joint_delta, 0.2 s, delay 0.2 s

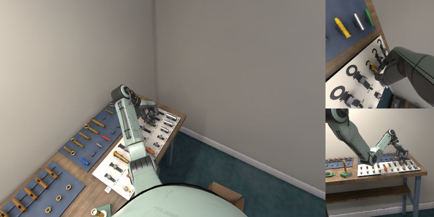R joints -36 31 83 -40 -112 20, 584 217 39, -32 -46 -83, 94 -24 -23, 0, tips 19 45 148, 22 68 150, 8 52 82, -14 49 73. Torso joints 625. Base. Camera 105 21 752, 63 18 -76, 27 -96 0

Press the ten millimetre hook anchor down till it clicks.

R482478528461522520500t501511496i502490496m500500496r500502495
